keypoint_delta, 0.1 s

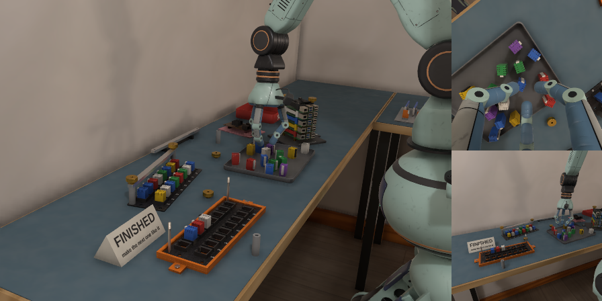R 118 384 1172, 0 99 -14, -100 0 -2, 28, tips 0 -22 146, 19 11 146, -19 11 146. Base. Camera 465, 2 34 94, 100 -5 0

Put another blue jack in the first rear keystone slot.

R502517508506500505498499496t500500500i499500500m501500500 B500500500
